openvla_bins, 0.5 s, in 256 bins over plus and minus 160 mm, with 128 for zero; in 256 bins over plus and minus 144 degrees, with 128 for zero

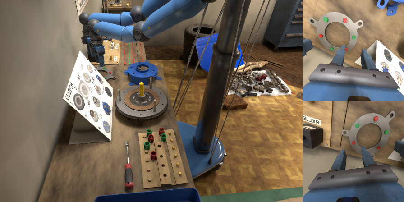R -400 -319 1357, -2 78 63, 54 53 -65, 47. L -318 -237 1257, -2 78 62, 54 53 -65, 49. Base. Camera 742, 1 -78 -63

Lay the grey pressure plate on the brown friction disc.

127 158 152 128 128 128 128 127 158 152 128 128 128 132 128 128 128
